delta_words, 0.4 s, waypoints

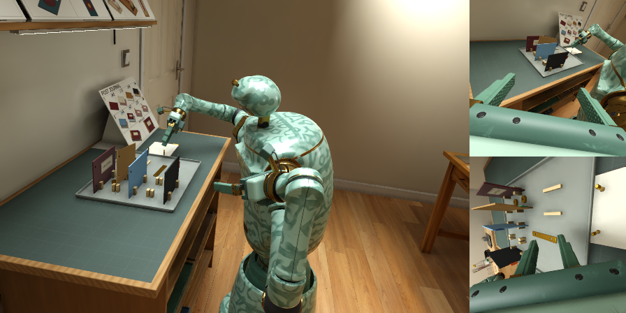R -242 538 1457, -28 69 -66, -10 67 74, 35. L 48 387 816, -63 32 71, 75 -1 66, 110. Base. Camera 632, 4 37 93, 99 -11 0

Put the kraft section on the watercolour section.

R right 27 down 22 away 19 tipaway 24 cw 8 tipright 2 L right 0 B500500500
